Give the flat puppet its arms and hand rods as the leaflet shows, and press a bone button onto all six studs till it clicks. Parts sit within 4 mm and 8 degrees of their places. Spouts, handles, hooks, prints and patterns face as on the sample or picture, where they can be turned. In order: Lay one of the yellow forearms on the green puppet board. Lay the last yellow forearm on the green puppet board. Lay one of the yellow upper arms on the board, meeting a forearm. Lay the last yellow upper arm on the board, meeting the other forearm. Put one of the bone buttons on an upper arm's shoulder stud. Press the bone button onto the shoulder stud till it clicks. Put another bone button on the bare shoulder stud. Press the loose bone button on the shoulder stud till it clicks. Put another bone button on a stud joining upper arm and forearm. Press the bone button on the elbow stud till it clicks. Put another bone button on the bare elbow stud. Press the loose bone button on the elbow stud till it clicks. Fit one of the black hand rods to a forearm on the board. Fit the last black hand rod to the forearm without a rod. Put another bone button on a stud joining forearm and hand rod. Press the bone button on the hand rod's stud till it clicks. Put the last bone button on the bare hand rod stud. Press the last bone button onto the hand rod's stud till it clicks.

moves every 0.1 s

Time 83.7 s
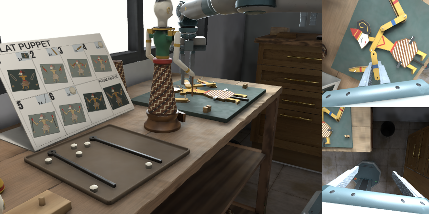C518 R663527612500600500564500577128e715472678 L527578551501600500600499505020e566497477

L495508508
L499506502
L501504500
hold
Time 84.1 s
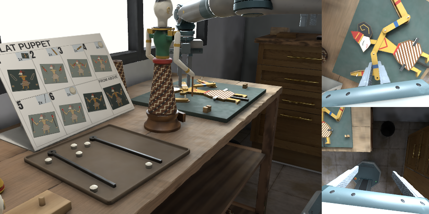C518 R664527612500600500564500577128e715472678 L525581554500600500600500503020e566499480

L501501499
hold
L501500499
hold
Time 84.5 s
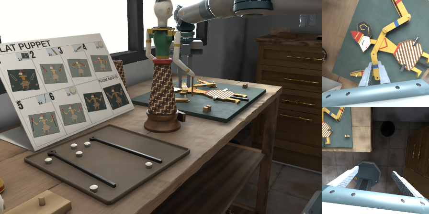C518 R664527612500600500564500576128e715472678 L525582554500600500600500503020e566499480

hold
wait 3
L501503500
L501507499
L501509499500499500500
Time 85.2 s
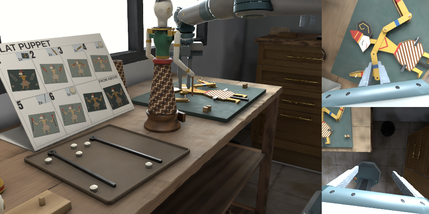C518 R664527612500600500564500577128e715472678 L525583553500600500600500503020e566500480

L501508499
L501507500
L501508500
L501508500
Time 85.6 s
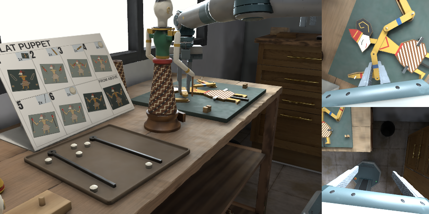C518 R664527612500600500564500577128e715472678 L525587553500600500600500504020e566501480

L501508500
L501506500
L501504500
hold
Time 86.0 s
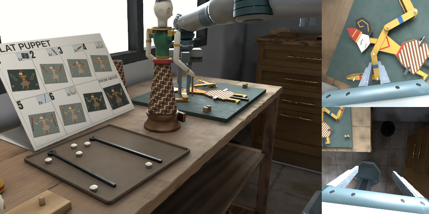C518 R664527612500600500564500577128e715472678 L525589553500600500600500504020e566503481

hold
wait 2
L502500500500500501510
L502500500500500501509
hold
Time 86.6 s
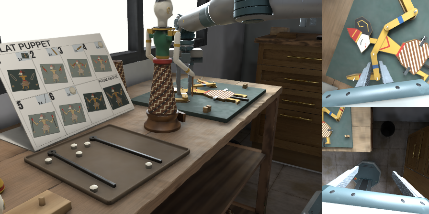C518 R664527612500600500564500577128e715472678 L525589553500600500600500504029e566503480

L501498500500500500500
L501494500
L501486500
L505475496500502500495
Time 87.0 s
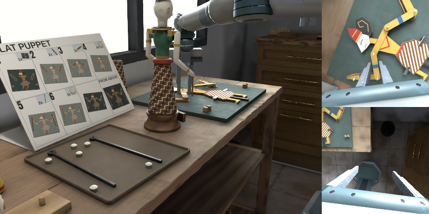C518 R664527612500600500564500576128e715472678 L525588553500600500600500504029e566502480

L511464488500504500500e502482484
L520462476500507500500e504481469
L530468464500509500500e507485456
L538480454500511500500e511490446
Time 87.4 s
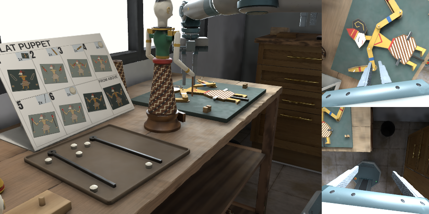C518 R664527612500600500564500577128e715471678 L530577547499600500600501497024e567496470

L543490449500512500500
L545496447500512499500
R501499500 L546498446499512499500
L546499446499512499500
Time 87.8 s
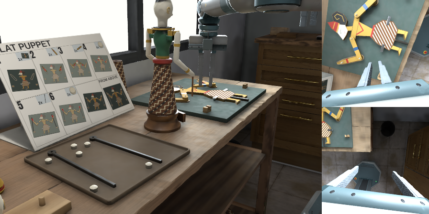C518 R664527612500600500564500576128e715472678 L543574532499600501599501485024e573496449

L546499446499513499500
L546499446500513499500
L545499446500513499500
L545500446500512499500
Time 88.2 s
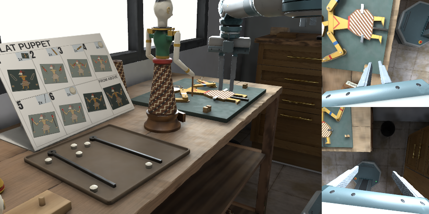C518 R664527612500600500564500576128e715472678 L560574512499600501595501469024e583498430

L545500447499512500500
L543500450499511500500
L539499455499509500500
L530499466499506499500
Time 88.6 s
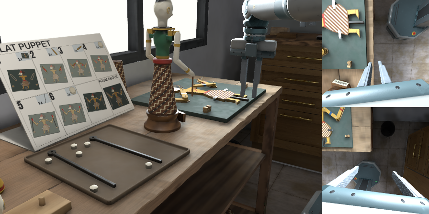C518 R664527612500600500564500576128e715472678 L574574495499600501590501457024e597500413

hold
hold
hold
hold
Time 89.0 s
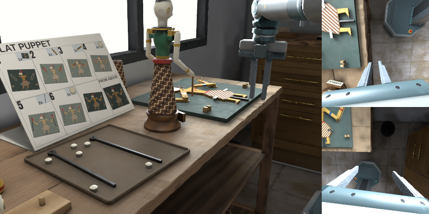C518 R664527612500600500564500576128e715472678 L578574490499600500589500454024e602501409

hold
L502498499 B500501500
B500506500
B500514500
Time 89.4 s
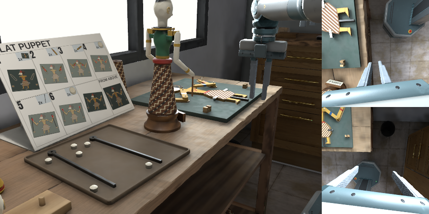C518 R663527612500600500564500577128e714472677 L578574489500600500589500454024e601501408

L500500499 B499524500
B499533500
L499501498501500500500 B499542500
B499549500
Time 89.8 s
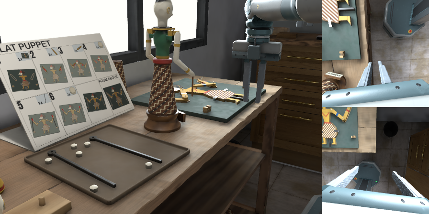C518 R656527603500600500564500577128e706472667 L571574481500600500589500454024e593501397

L500500499 B498555500
B498560500
B498564501
B498566501
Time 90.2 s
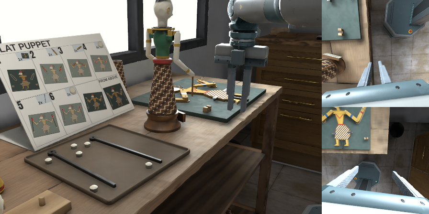C518 R638527580500600500564500577128e690472646 L553574458500600500589500454024e577501376

B498567500
B498566500
B498564500
B498560500
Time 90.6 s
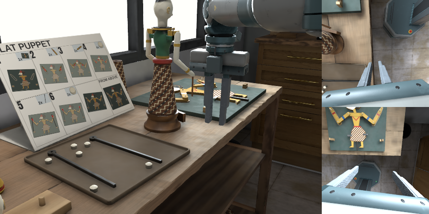C518 R620527557500600500564500577128e671472623 L534575435500600500589500455024e559501353

B499555500
B499549501
B499541501
B499532500
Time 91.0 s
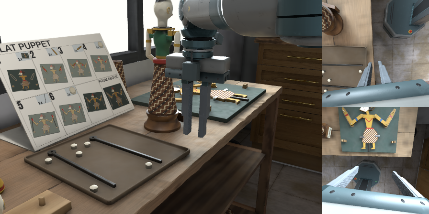C518 R606527540500600500564500577128e658472606 L520575417500600500589500455024e545501336

B499523500
B499514500
hold
hold
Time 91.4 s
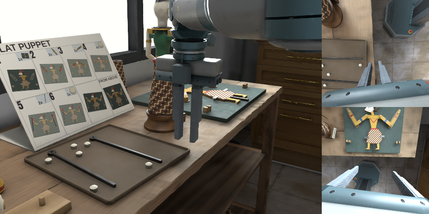C518 R602527534500600500564500577128e654472601 L516574412500600500589500455024e541501331

L492499503500502500500 B500500500
L481500505500504500500
L467503507500506500500
L459506509500508500500
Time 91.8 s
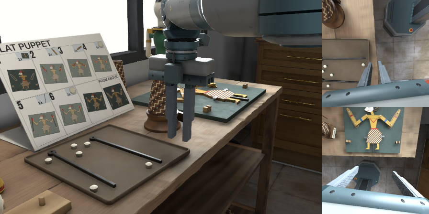C518 R602527535500600500564500577128e653472601 L513575413500600500588500452024e539501333

L458511511500509501500
L463516511500510501500
L474518508500508501500
L485519504500506501500
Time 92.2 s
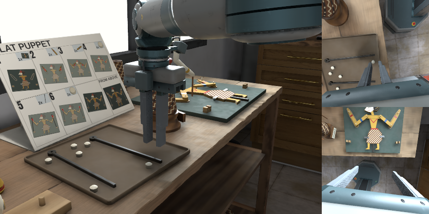C518 R602527535500600500564500577128e653472601 L499579417500600500582500443024e532501339

L493516502
L498513500500502501500
L500508500
L501504500
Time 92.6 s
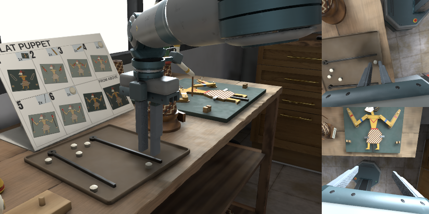C518 R602527534500600500564500577128e653472601 L496585417500600500580500440024e531502341

hold
L501500500
hold
hold
L501499500
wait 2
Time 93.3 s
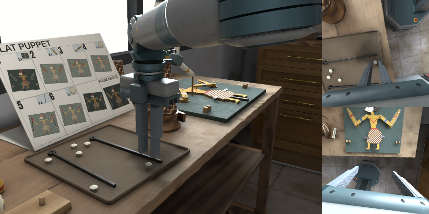C518 R602527534500600500564500577128e653472601 L496586417500600500580500440024e531502341

L501504500
L500510499
L500515499
L500517499
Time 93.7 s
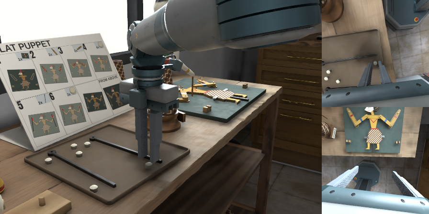C518 R602527534500600500564500577128e653472601 L496589417500600500580500440024e531502341

L501515500
L501511500
L501506500
hold
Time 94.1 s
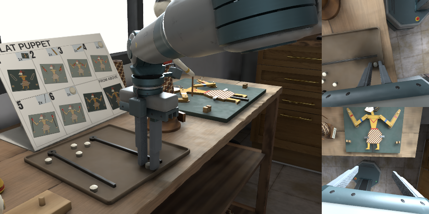C518 R602527534500600500564500577128e653472601 L496594417500600500580500440024e530503342

hold
hold
L501499500500499500476
hold
hold
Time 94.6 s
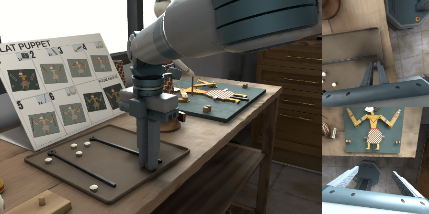C518 R602527534500600500564500577128e653472601 L496594417500600500580500440015e530503342

hold
L501494500
L501487500
L504474501
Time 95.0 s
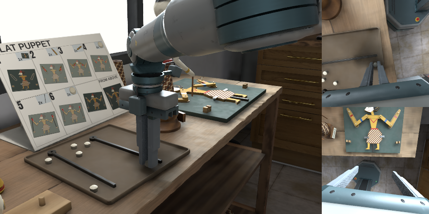C518 R602527534500600500564500577128e653472601 L496592417500600500580500440015e530503342

L508460503
L520454506
L534456511
L549467515
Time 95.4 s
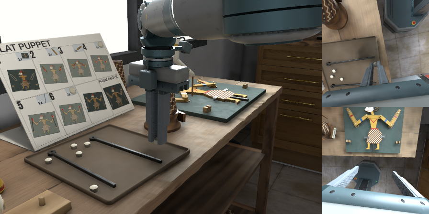C518 R602527534500600500564500577128e653472601 L503578419499600501580501440015e532501339

L558481519
L559491519
L555497518
L542499513
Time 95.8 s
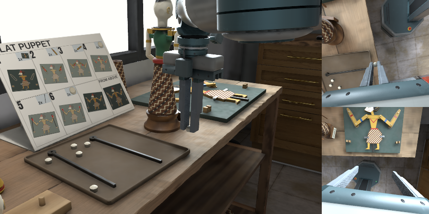C518 R602527535500600500564500577128e653472601 L521574426499600500580501440015e531501341

L526500508
hold
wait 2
L501499500
hold
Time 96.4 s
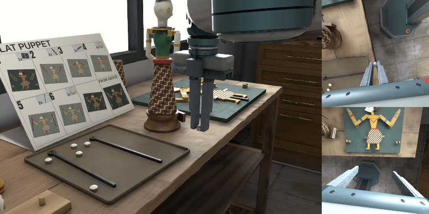C518 R602527534500600500564500577128e653472601 L525574427500600500580500440015e530501342

hold
hold
L501499501
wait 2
L501499500 B500498500
B500491500
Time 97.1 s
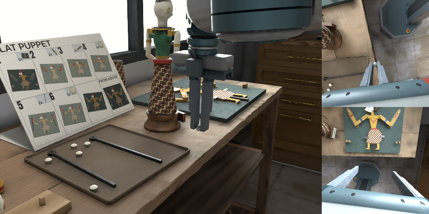C518 R602527534500600500564500577128e653472601 L525575427500600500580500440015e530501342

B501481500
B501471500
B502462500
B502453500
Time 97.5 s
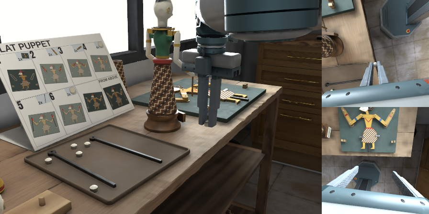C518 R609527544500600500564500577128e661472611 L533575436500600500580500440015e537501352

L501499500 B502447501
B502442501
B502437500
B503434500
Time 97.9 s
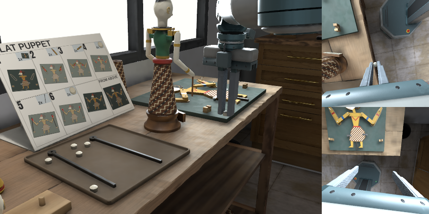C518 R625527564500600500564500577128e676472630 L548575456500600500580500440015e553501372

B503433500
B503433500
B502435500
B502438500
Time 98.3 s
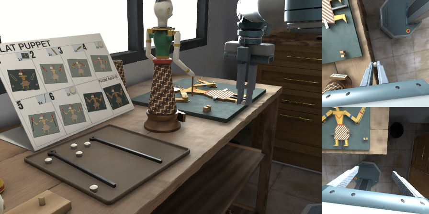C518 R641527585500600500564500577128e694472654 L564575477500600500580500440015e571501395

B502442500
B502448500
B502456500
B502464500
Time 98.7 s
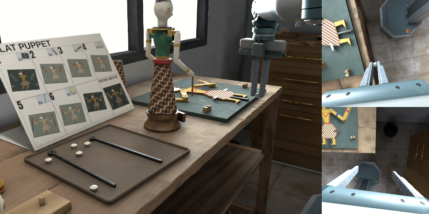C518 R657527606500600500564500577128e708472672 L581574498500600500580500441015e585501413

B501473500
B501482500
B500492500
hold
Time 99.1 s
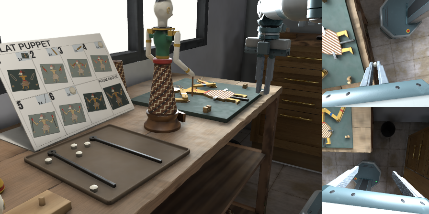C518 R663527613500600500564500577128e713472679 L586574505500600500580500441015e590501420

hold
hold
hold
hold
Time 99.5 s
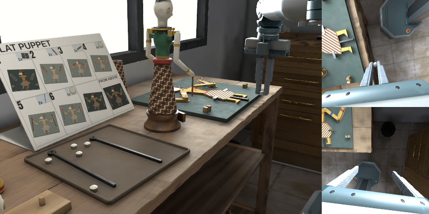C518 R662527612500600500564500577128e713472679 L585575504500600501580500441015e590501420

L495498513
L487499525
L478499541
L472499551
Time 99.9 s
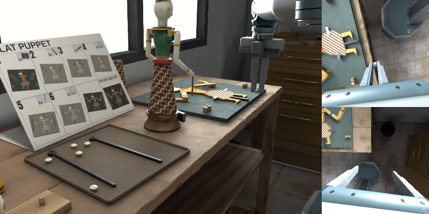C518 R662527612500600500564500577128e713472679 L582575511500600500580500440015e585501427

L469498558
L468498560e468500559
L467498560e472500559
L467498560e475498562
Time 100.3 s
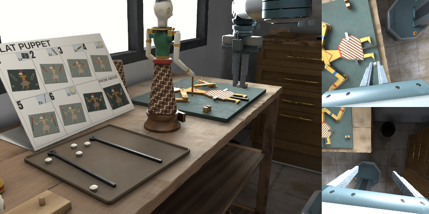C518 R662527612500600500564500577128e713472679 L571575531501600500580499440015e574502446

L467499561
L467499561
L467499561
L467498560
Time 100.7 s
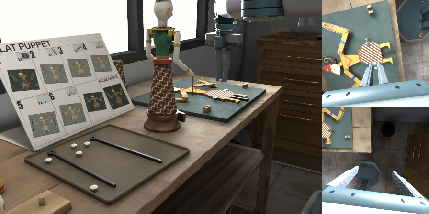C518 R662527612500600500564500577128e713472679 L559575551501600500580499441015e567502467

L467499560501501501500e491500565
L467499560
L467499559
L468498556
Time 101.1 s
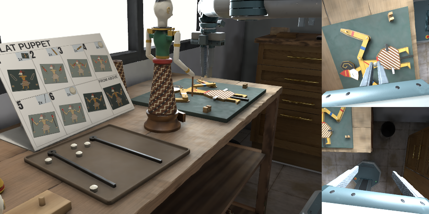C518 R662527612500600500564500577128e713472678 L547575571501600500580499440015e565502488

L474499546
L481500535
L488503520
L494504509
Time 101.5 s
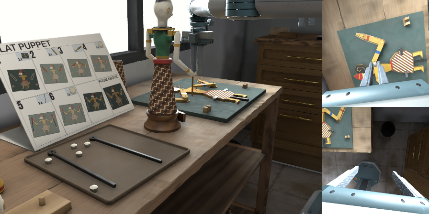C518 R662527612500600500564500577128e713472678 L540575585500600500580500440015e565503503

L498505502
L500504500
L501503500
L501502500
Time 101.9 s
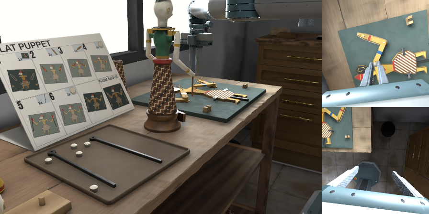C518 R662527612500600500564500577128e713472678 L539577586500600501580500440015e566504504

hold
L501500499
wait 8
L501498499
hold
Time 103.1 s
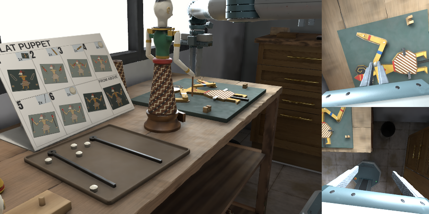C518 R662527612500600500564500577128e713472678 L539577586500600501580500440015e566504504

hold
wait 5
L500507498
L499514496
L499518496
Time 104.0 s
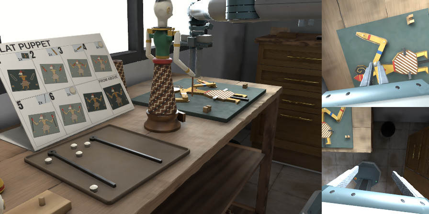C518 R662527612500600500564500577128e713472678 L539578585500600501580500440015e566505504

L499516497
L500513498
L501510499
L501508500
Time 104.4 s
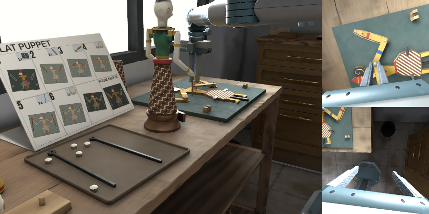C518 R662527612500600500564500577128e713472678 L538585584500600501580500440015e566508503

L501508500
L501510500
L501511499
L501515499
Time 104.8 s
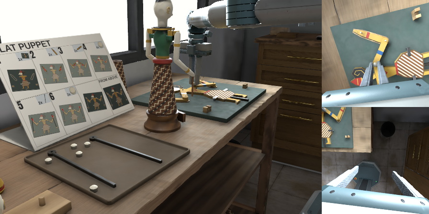C518 R662527612500600500564500577128e713472678 L538586585499600501580501440015e566509504

L501519499
L501520499
hold
hold
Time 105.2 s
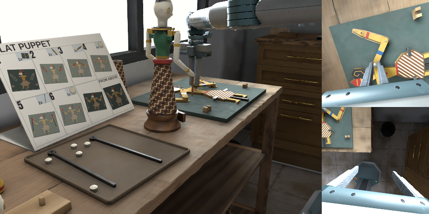C518 R663527612500600500564500577128e713472678 L538588584500600501580500440015e566510504

L501511499
L501506499
L501502499
L501499499
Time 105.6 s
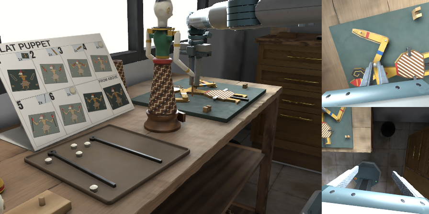C518 R662527612500600500564500577128e713472678 L538588584500600500580500440015e566510504

L501498499
L501497499
hold
hold
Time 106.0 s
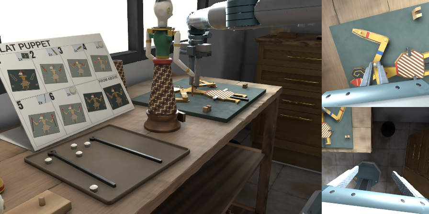C518 R662527612500600500564500577128e713472678 L538587584500600501580500440015e566510504

L501498500
L501498500500500500510
L501498500500500500509
hold
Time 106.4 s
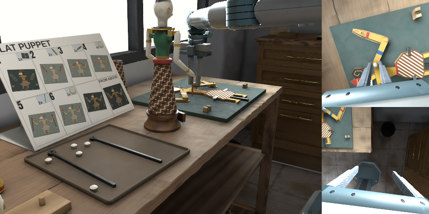C518 R662527612500600500564500577128e713472678 L538587584500600501580501440025e566510504

hold
L501498499
L501493499
L501487499e500493502
L501487500e500493503
